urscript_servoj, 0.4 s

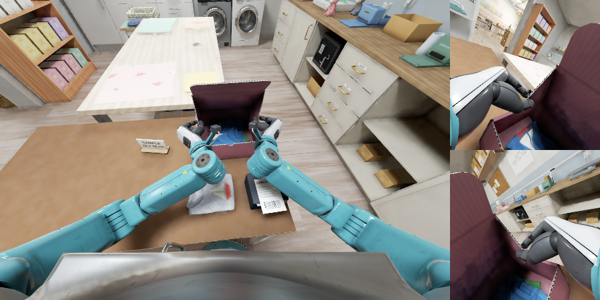R joints 29 21 -51 115 -39 -82 145, 552 -125 982, 87 36 -32, 38 -92 0, 0, tips 15 36 124, 17 52 126, 7 44 63. L joints 33 12 -59 110 -47 -98 149, 529 98 982, 92 -21 -32, -22 -97 0, 0, tips 16 -38 124, 17 -53 126, 6 -45 63. Torso joints 319. Base. Head 0 54. Camera 136 0 1365, 58 0 -81, 0 -100 0
servoj([0.5095, 0.3648, -0.8981, 2.0025, -0.6736, -1.4369, 2.5344]) # right
rq_move(255) # right
set_thumb([0.015, 0.036, 0.124]) # right
set_index([0.017, 0.052, 0.126]) # right
set_middle([0.007, 0.044, 0.063]) # right
servoj([0.5675, 0.2175, -1.0384, 1.9260, -0.8133, -1.7133, 2.6014]) # left
rq_move(255) # left
set_thumb([0.016, -0.038, 0.124]) # left
set_index([0.017, -0.053, 0.126]) # left
set_middle([0.006, -0.045, 0.063]) # left
set_torso([0.319])
set_base([0.000, 0.000, 0.0000])
set_head([-0.0015, 0.9495])

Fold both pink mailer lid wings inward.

servoj([0.4562, 0.3855, -0.9145, 1.9760, -0.7221, -1.3769, 2.6091]) # right
set_thumb([0.016, 0.050, 0.119]) # right
set_index([0.018, 0.042, 0.123]) # right
set_middle([0.007, 0.045, 0.063]) # right
servoj([0.5094, 0.2208, -1.0525, 1.8910, -0.8692, -1.6585, 2.6623]) # left
set_thumb([0.017, -0.049, 0.120]) # left
set_index([0.019, -0.041, 0.121]) # left
